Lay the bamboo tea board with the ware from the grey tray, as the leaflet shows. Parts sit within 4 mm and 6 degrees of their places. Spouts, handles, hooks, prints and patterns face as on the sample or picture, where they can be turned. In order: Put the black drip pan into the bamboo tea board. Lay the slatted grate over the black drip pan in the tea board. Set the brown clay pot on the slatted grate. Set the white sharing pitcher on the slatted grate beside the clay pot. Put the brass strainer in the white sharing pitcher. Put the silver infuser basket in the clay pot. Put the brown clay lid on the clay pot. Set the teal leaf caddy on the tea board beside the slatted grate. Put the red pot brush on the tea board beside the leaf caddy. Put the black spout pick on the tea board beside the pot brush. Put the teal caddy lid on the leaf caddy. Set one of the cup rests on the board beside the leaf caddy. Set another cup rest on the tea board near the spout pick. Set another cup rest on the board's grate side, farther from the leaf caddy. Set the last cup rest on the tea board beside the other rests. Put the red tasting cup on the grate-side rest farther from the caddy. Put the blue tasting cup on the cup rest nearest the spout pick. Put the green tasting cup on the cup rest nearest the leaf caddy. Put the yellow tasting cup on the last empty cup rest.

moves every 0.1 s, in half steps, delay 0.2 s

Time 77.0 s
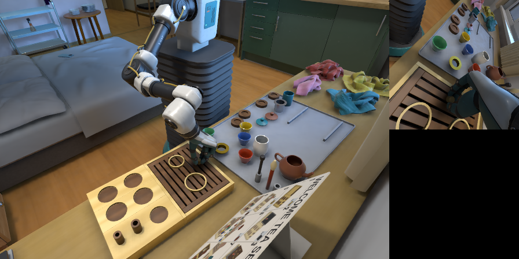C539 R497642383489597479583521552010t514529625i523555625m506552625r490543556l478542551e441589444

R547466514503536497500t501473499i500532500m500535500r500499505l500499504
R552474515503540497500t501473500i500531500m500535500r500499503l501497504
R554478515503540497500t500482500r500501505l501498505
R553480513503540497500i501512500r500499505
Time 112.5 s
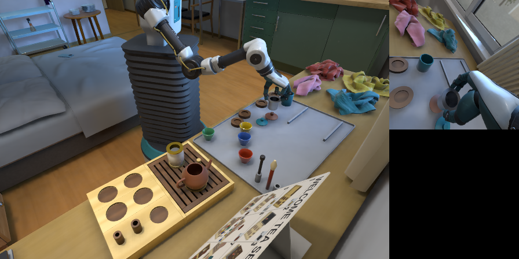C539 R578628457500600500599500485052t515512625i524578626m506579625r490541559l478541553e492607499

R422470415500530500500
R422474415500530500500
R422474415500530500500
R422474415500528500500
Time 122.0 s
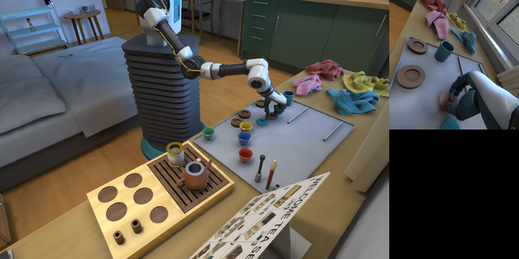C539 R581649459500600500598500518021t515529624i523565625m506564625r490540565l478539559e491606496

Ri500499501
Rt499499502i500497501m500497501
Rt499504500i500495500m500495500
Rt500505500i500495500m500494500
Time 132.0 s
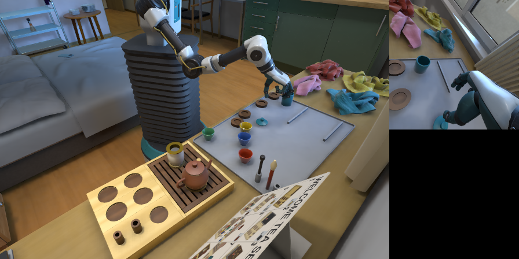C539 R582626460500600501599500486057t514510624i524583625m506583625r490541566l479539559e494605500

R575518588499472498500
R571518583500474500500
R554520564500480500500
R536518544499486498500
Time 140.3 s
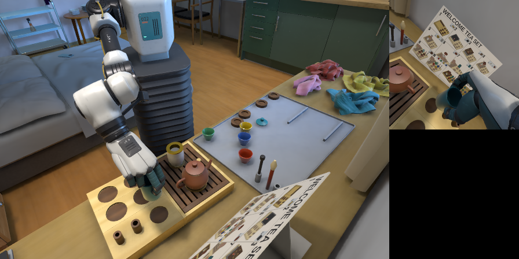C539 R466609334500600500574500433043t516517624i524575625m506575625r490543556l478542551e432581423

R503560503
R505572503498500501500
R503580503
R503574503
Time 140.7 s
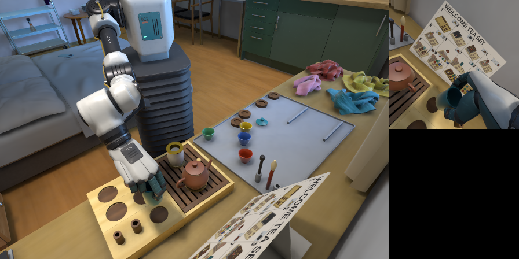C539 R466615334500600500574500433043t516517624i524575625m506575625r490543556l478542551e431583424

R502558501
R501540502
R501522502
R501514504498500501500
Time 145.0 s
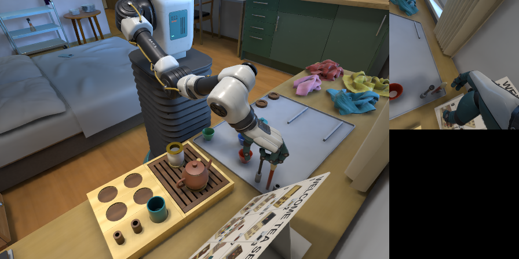C539 R544613358500600500599500488057t515510624i524583626m507583625r490540566l478539560e479587424

hold
hold
hold
hold
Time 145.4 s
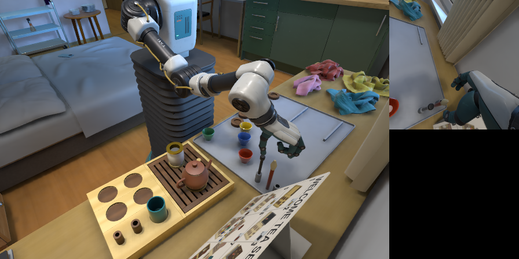C539 R552613361500600500600500491057t515510624i524583626m507583625r490540566l478539560e487587425

hold
hold
hold
hold
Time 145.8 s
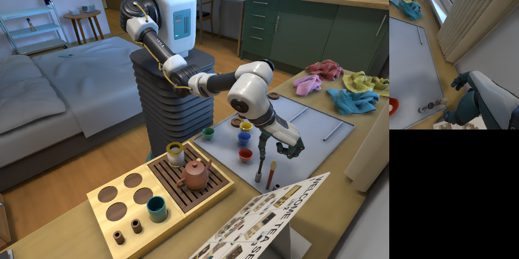C539 R552613361500600500600500491057t515510624i524583626m507583625r490540566l478539560e487587425

hold
hold
R501512504t500505500i500496500m500495500
R501528504t500512500i500488500m500488500
R501546504t499512500m500488500
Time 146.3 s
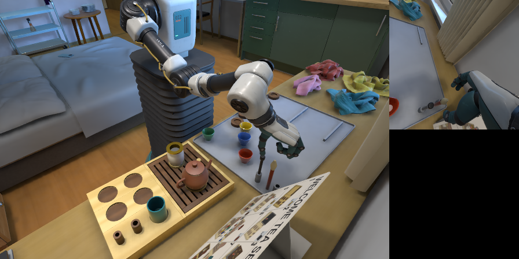C539 R551613361500600500600500491057t515510624i524583626m507583625r490540566l478539560e487587425

R501548502498500501500t499511500m500493500
R501548502t500503500i499494500m500495500
R501540502t500503500
R501530502t500503499i499496499m500497499
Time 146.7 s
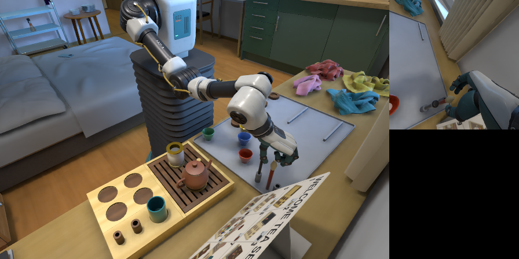C539 R552623361500600500600500491032t515524625i524571626m506571625r490540566l478539560e486589426

R499520502t501511497i500494498m500494498r500501498l501501498
R499510504t500501500i501500500m499500500r500500501l501500500
Rm500501501r500500501
Ri500503501m500503501l500500501
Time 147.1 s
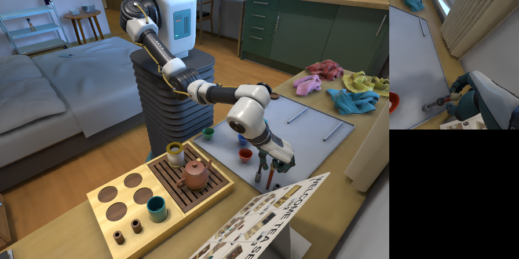C539 R552629361500600500600500491020t515530623i523565624m506565624r490540565l479539559e486591427

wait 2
Rt501509500i497493500m498492500
hold
Ri498493500m498492500
Ri500496500
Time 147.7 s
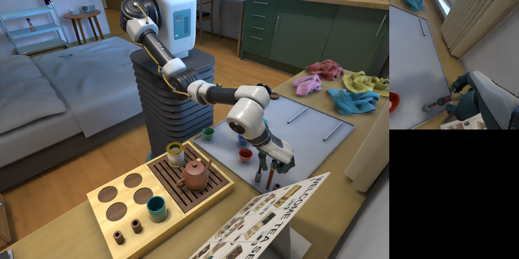C539 R552630361500600500600500491024t515528624i523566626m506566625r490540566l479539560e486591427

Ri500497500
hold
hold
hold
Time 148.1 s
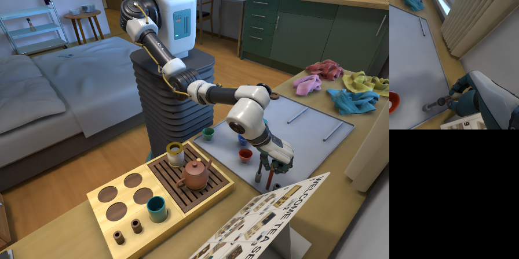C539 R552630361500600500600500491009t516535624i521559626m504559625r490540566l479539560e486591427

hold
R499474502
R499452502
R498434501
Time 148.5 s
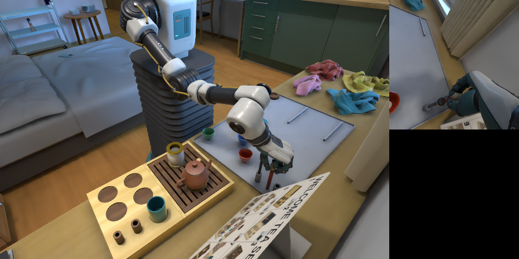C539 R552630361500600500600500491008t516535624i521558626m504559625r490540566l479539560e486591427

R494432500500502500500
R468428490500508500500
R439432479500516500500
R411442470500522500500
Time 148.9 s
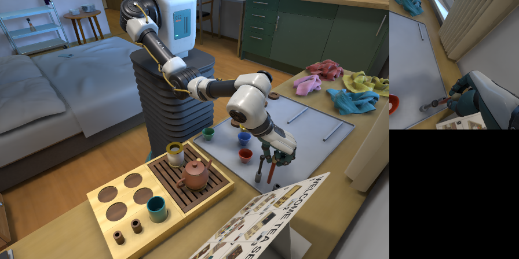C539 R551619361500600500600500491008t516535624i521558626m504559625r490540566l479539560e486589426

R400454464500526500500
R395464462501528502500
R395468462501530502500
R395472462500528500500
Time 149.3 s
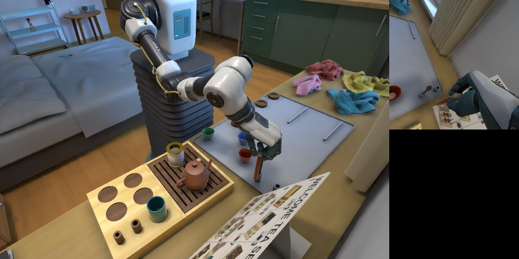C539 R536608355501600499597499477008t516535624i521558626m504559625r490540566l479539560e478593422

R393476462500528500500
R390480461500528500500
R390484461500530500500
R390488461500530500500
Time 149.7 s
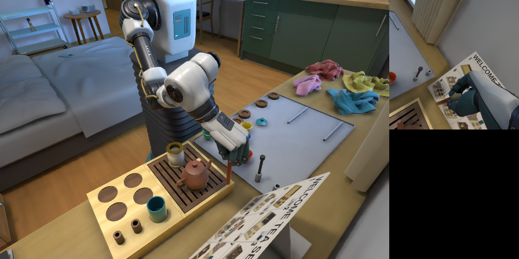C539 R514603346500600499591500458008t516535624i521558626m504559625r490540566l479539560e463596416

R390488459500530500500
R392492460500530500500
R390496459501530502500
R392502460501528502500
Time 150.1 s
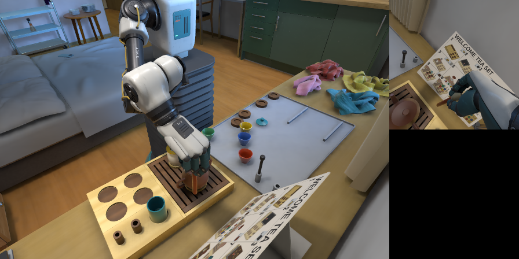C539 R491600338500600500580499440008t516535624i521558626m504559625r490540566l479539560e444596411

R390508461500528500500
R395518462500528500500
R404526465500526500500
R432532477500520500500
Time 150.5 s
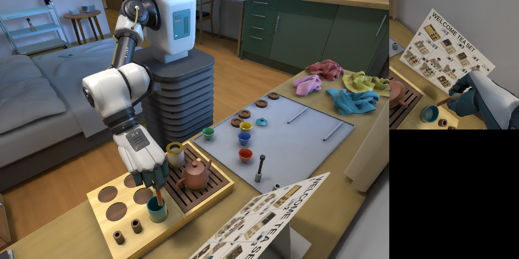C539 R469602329500600500566500425008t516535624i521558626m504559625r490540566l479539560e425592410

R460534488498512501500
R484522496
hold
hold
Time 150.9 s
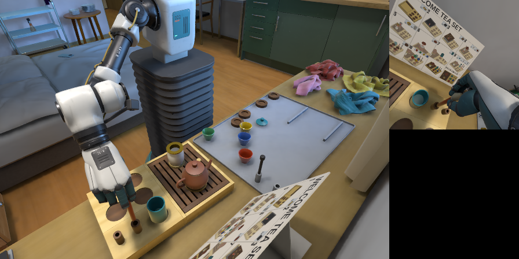C539 R454608323500600500555500416008t516535624i521558626m504559625r490540566l479539560e414591412

R501496504
hold
hold
hold
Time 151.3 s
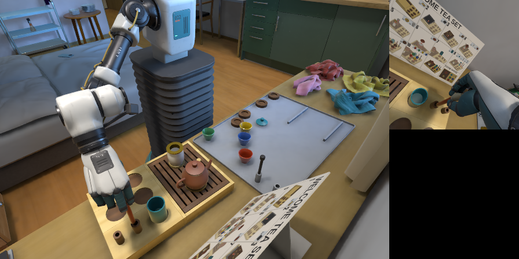C539 R453610323500600500554500416008t516535624i521558626m504559625r490540566l479539560e413591412

R501496504
hold
hold
R501496504
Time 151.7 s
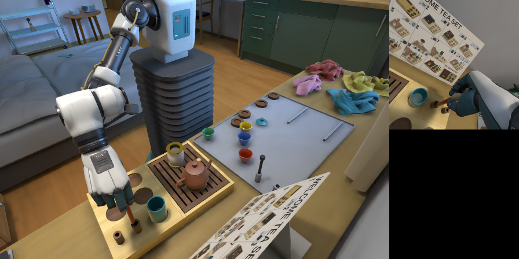C539 R453610323500600500554500416008t516535624i521558626m504559625r490540566l479539560e413591412

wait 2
R503498503
R505500505
R505502505
R503502503
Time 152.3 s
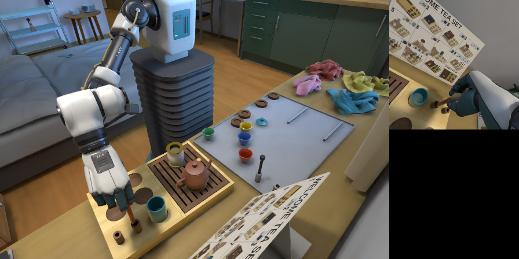C539 R454610323500600500554500416008t516535624i521558626m504559625r490540566l479539560e413591413

R502506501
R501510502
R501512504
R499508504
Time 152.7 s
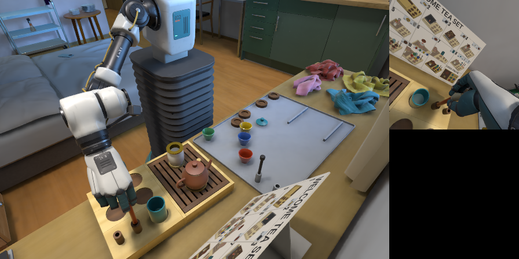C539 R455611323500600500554500416008t516535624i521558626m504559625r490540566l479539560e414592413

hold
hold
R501496502
hold
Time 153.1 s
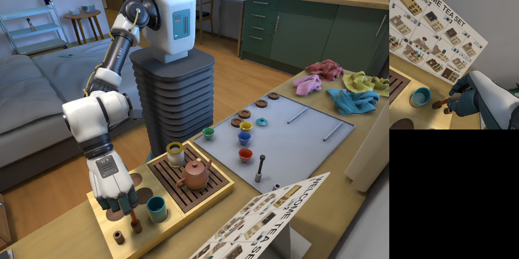C539 R455614324500600500554500416008t516535624i521558626m504559625r490540566l479539560e414593414

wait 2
R499512502
R496528501
R497534503
R499522502
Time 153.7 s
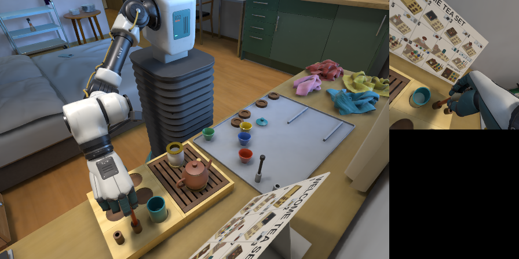C539 R454616323500600500554500416008t516535624i521558626m504559625r490540566l479539560e414593414

R499510502
hold
hold
R501496504
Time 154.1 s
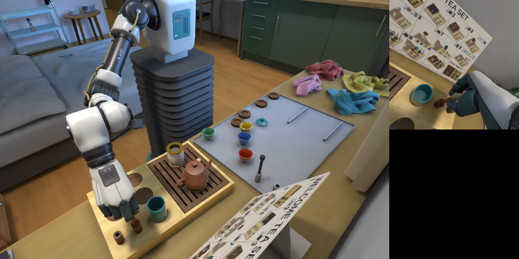C539 R454620323500600500554500416008t516535624i521558626m504559625r490540566l479539560e414595415

hold
Rt499491500i503510500m502509500
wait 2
Rm501503500
R501486502
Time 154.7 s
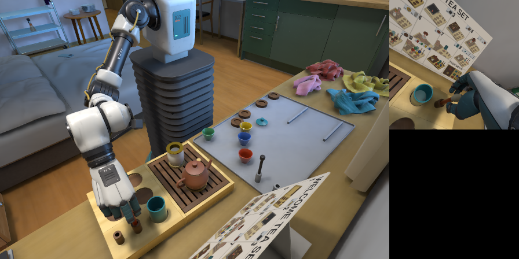C539 R454620323500600500554500416023t515528624i523566626m505566625r490540566l479539560e414595415

R501470502t500499500
R501448502
R499430504
R510430508500496500500
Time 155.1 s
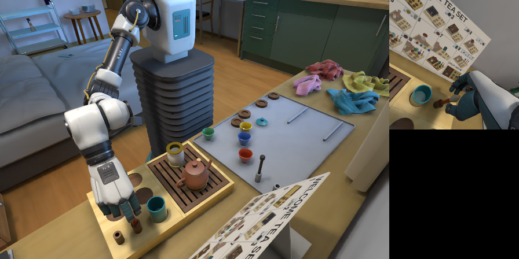C539 R454617323500600500554500416027t515526624i524568626m506568625r490540566l479539560e414594415

R529446517500490500500
R558470530500482500500
R582484545500474500500
R599494553500468500500
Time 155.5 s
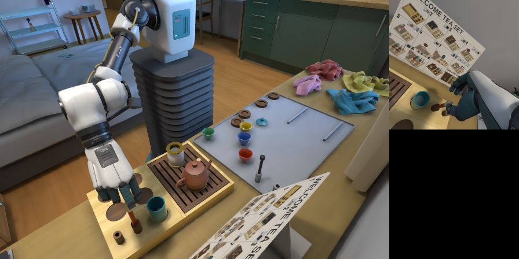C539 R458606325500600500558500419027t515526624i524568626m506568625r490540566l479539560e415591412

R604500555500466500500
R604502555500466500500
R603502554500466500500
R603506554500466500500
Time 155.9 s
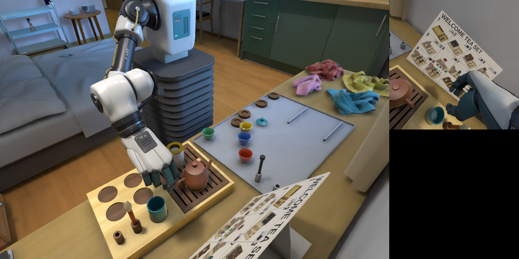C539 R477606335500600500574500433027t515526624i524568626m506568625r490540566l479539560e427596412

R603508554502466499500
R604510555502466499500
R604510555500466500500
R604512555500466500500
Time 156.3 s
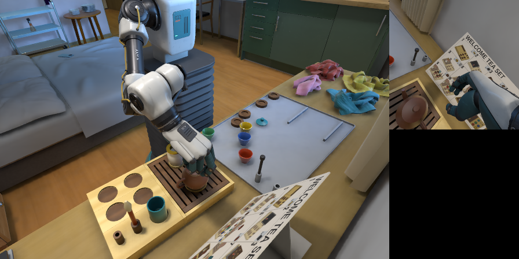C539 R498608345500600500588500453027t515526624i524568626m506568625r490540566l479539560e444600415

R603512554500466500500
R601514554500466500500
R601516554500468500500
R601520552500468500500
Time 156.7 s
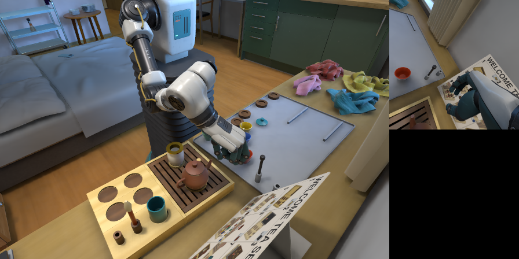C539 R519611356500600500597500475027t515526624i524568626m506568625r490540566l479539560e462601420

R598522551499468498500
R584524544499472498500
R558524532500480500500
R532518519498490501500
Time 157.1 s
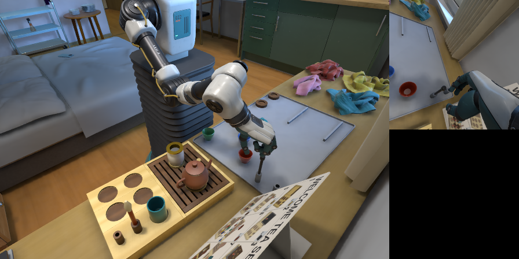C539 R539616366500600501600500498027t515526624i524568626m506568625r490540566l479539560e478597426

R513508511499496498500
hold
hold
hold
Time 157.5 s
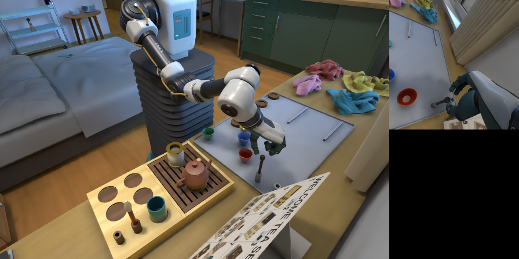C539 R546619369500600500600500505027t515526624i524568626m506568625r490540566l479539560e483596429

hold
hold
R498498501
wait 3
R501504504498500501500t500501500i500499500
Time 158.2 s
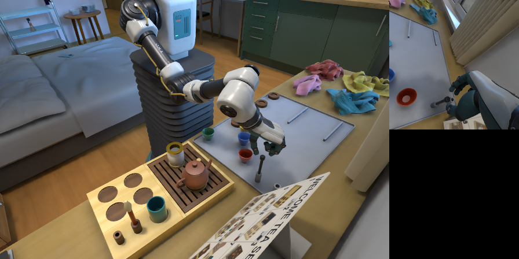C539 R545619369500600500600500505027t515526624i524568626m506568625r490540566l479539560e483596429

R501512504t501505499i499496499m500497499r500500499l500500499
R501520504t500501500i500499500m500499500l501500500
R499524504t500504499i500497499m500498499l500500499
R499522502t500499500i500501500m500500501l500500501
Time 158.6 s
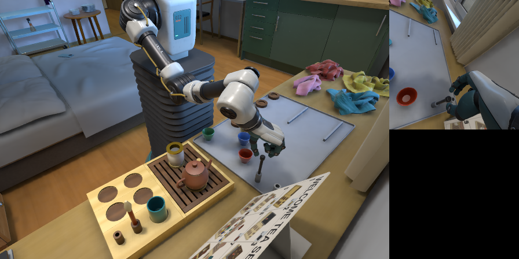C539 R545621369500600500600500505023t515528624i523566625m506567625r490540566l479539559e483597429

R501514502
R501506502t500498501r500500501
hold
hold
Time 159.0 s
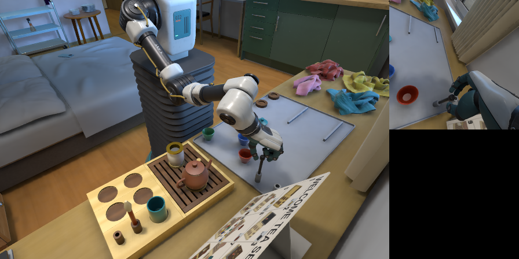C539 R545626369500600500600500505023t515528624i523566625m506566626r490540566l479539560e482598430

hold
Rt500506500i500496501m500494500
Rl500500499
Rt500506500i500495500m500494499
Ri500496499m500498499
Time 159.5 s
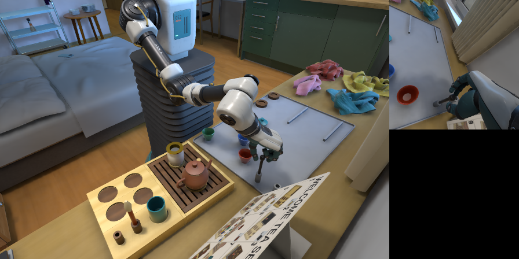C539 R545626369500600500600500505019t515530625i523565626m506564626r490540566l479539560e482598430

Rt501509497i500494498m500495498r500500499
Rt500503500i500496500m500498500
Rt501510497i499495499m500496499l501500499
Rt502519493i498490497m499492496r500500497l501500497
